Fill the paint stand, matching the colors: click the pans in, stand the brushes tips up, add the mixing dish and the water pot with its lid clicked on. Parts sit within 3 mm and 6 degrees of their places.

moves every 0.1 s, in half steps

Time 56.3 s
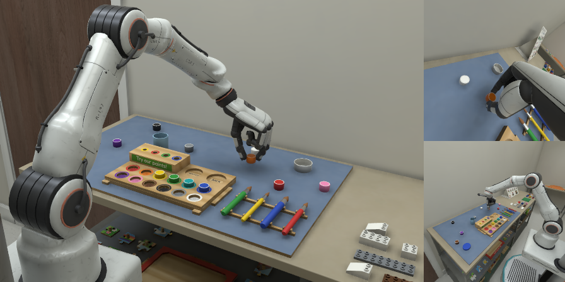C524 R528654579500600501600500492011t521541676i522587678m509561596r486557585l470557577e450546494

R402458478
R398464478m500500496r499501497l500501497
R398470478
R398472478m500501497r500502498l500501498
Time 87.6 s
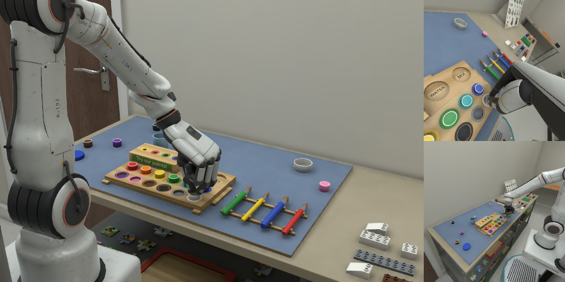C524 R489654527492600503596508472000t521555676i523575677m509561601r486557590l470556581e428527454

Rt501509497i502490496m500500495r500500496l501501496
Rt501510497m500500496r500500496
R494528500m500500497l500500498
R495508504t501503499i501498499m500500501r499500500l501500500
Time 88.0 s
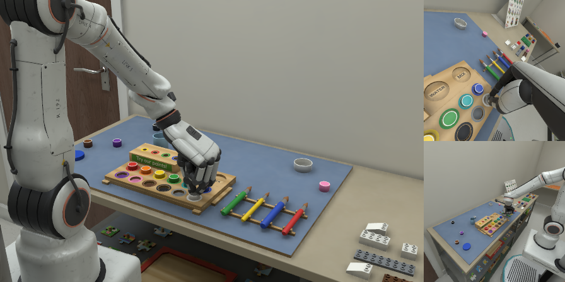C524 R489654527492600503596508472000t522556675i523576677m509562596r486557587l470557578e428527454

R494488514t500489501i499512501m500499504r500500503l500500502
R492474536t500478502i498521501m500500507r500500506l500500505
R493468556499500498500t499480502i497520501m500500507r500500506
R493474577i499512500m500500503r500500503
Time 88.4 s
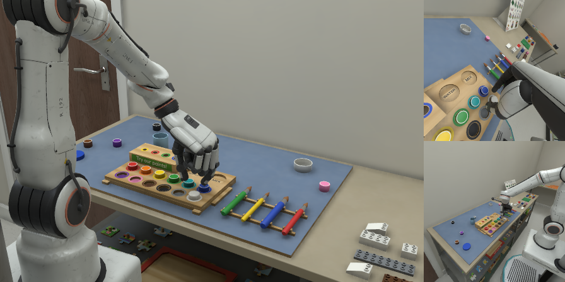C524 R488649537493600502596507471021t521537677i521596678m509562604r486557593l470557583e428527457

R492478596499498498500m500500502r500500502l500499502
R490482603499496498500i500501500
R489484605501496498500
R490488603501496498500
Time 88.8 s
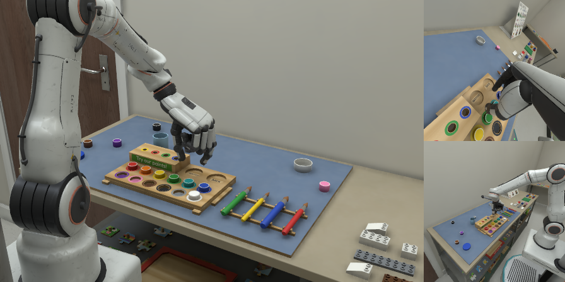C524 R486645559495600501596505473024t521535677i522599678m509561605r486557594l470556584e431531473

R490492603501496496500
R489496605501496496500
R489498605501496496500
R491500605503496497500
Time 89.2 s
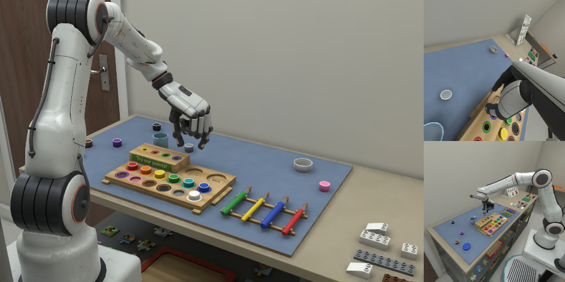C524 R483645583498600499597502476024t521535677i522599678m509561605r486557594l470556584e433539491

R490506603503496497500
R492512600501496498500
R492518596501496498500
R495522576
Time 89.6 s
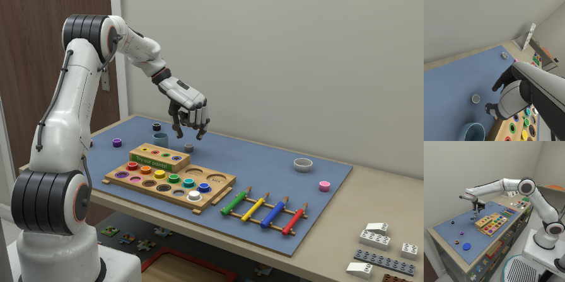C524 R482647603500600498597500478024t521535677i522599678m509561605r486557594l470556584e433553508

R497526553
R499524532
R500518513
R501510502
